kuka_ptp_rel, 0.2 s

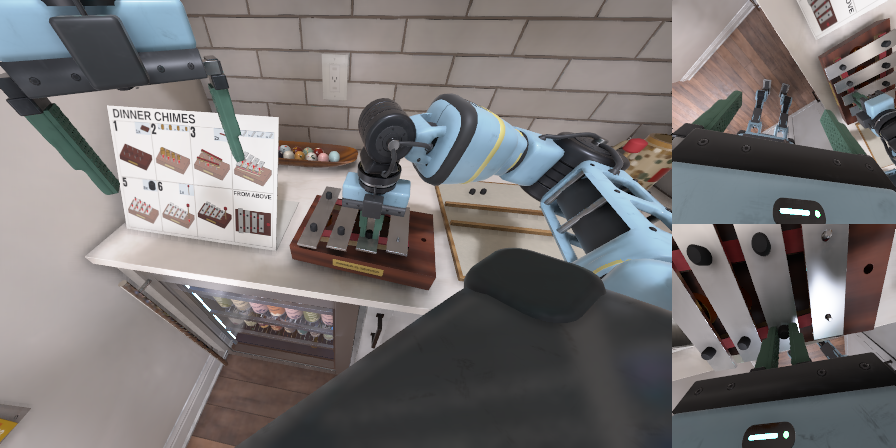R joints 106 59 -72 124 -87 102 -70, 406 -265 98, 0 0 -100, -71 -70 0, 15. L joints 147 9 -88 80 122 -102 75, 432 -5 319, 0 0 -100, 0 -100 0, 110. Torso joints 438. Base. Camera 166 -41 438, 61 -36 -71, -51 -86 0

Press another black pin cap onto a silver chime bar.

R: PTP_REL {A1 -0.83, A2 0.12, A3 -0.37, A4 0.02, A5 -0.93, A6 -0.69, A7 -0.26}
R: GRIP(8.1)
L: PTP_REL {A1 -0.05, A2 -0.13, A3 -0.05, A4 -0.26, A5 -0.04, A6 -0.04, A7 -0.14}
